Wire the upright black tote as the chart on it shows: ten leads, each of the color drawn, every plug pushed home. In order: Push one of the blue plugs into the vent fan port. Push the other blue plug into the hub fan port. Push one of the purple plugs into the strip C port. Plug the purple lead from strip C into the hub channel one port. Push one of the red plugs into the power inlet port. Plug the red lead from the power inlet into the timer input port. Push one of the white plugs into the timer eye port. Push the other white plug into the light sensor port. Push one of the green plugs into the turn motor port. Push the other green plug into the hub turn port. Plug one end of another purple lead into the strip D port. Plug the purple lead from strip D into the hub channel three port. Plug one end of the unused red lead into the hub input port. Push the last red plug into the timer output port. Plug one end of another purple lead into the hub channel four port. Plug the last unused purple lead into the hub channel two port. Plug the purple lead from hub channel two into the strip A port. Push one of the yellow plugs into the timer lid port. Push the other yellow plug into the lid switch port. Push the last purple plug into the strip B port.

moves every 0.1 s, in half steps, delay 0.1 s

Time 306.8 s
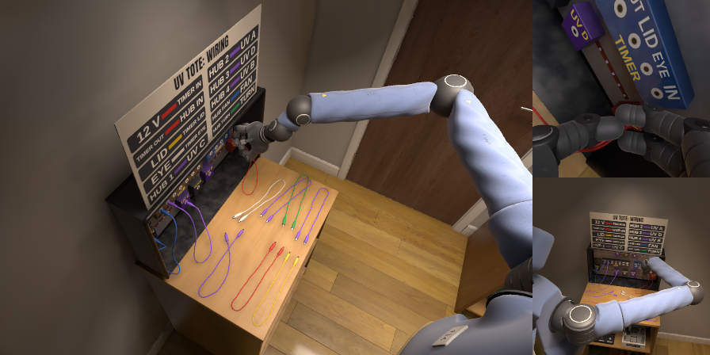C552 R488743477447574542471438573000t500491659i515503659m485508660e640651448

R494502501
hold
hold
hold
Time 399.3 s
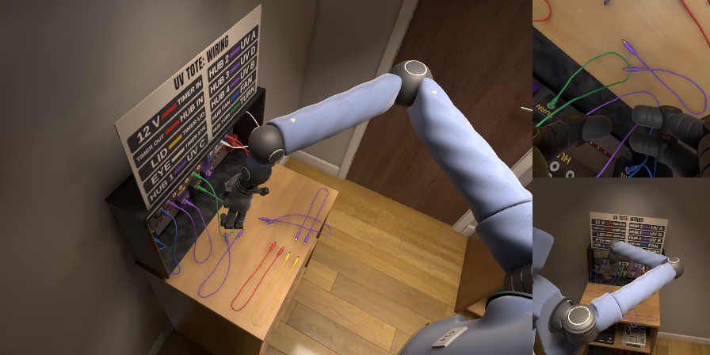C552 R483736397468594509516515402019t500478659i515520660m485520660e602637440

R500512465532436461500e393460450
R501512463529438460500e388454439
R501512465525442459500e390444431
R501514465523446459500e390454424
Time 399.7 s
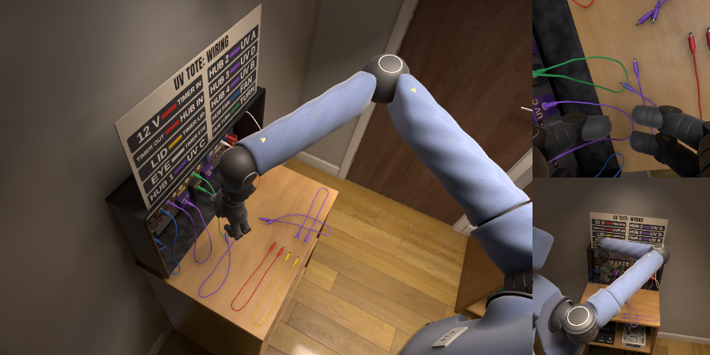C552 R483739390489597521569523431019t500478659i515520660m485520660e580627430

R499514463521452462500e392446414
R501514463517456463500e394426399
R501510469515464468500e408422397
R501508473511476477500e431442414
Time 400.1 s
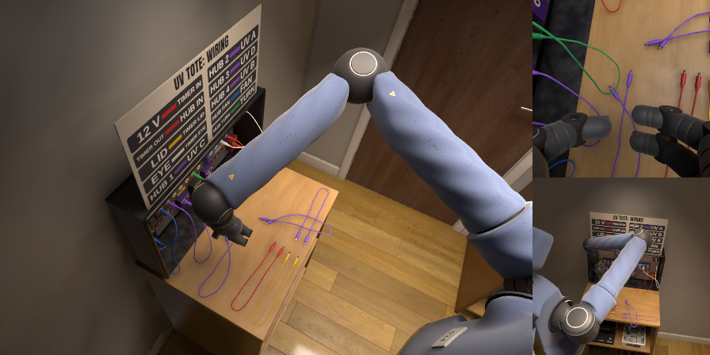C552 R484743383506594534593507463019t500478659i515520660m485520660e558613411

R502506483505486486500e457468445
R502500493e484490479
hold
R501498498500500500500
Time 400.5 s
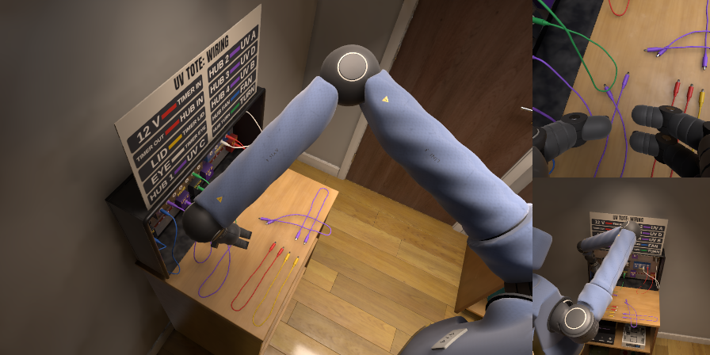C552 R484744380511592538596500472019t500478659i515520660m485520660e548604399

hold
R500508502e495500495
R505524511e493494489
R511546526e496508499
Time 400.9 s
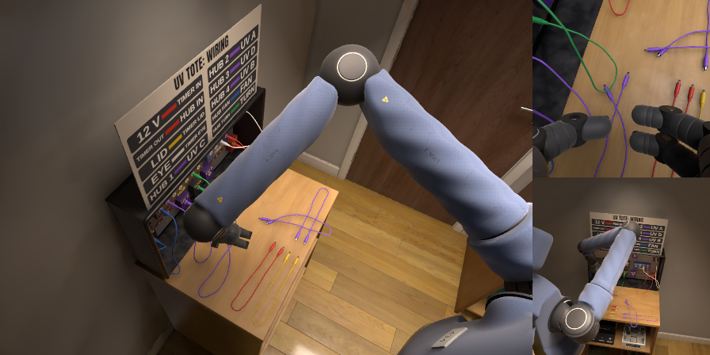C552 R485746381511592538596500472019t500478659i515520660m485520660e548604398

R514564538500498500500e500534516
R517576545e503552528
R518584549500496500500e513574544
R518582547
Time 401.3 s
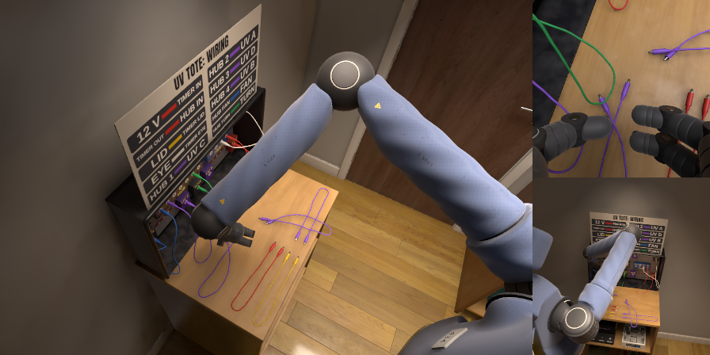C552 R487758389511592538596500472019t500478659i515520660m485520660e547609400

R516574541
R514558532
R510542522
R505522513
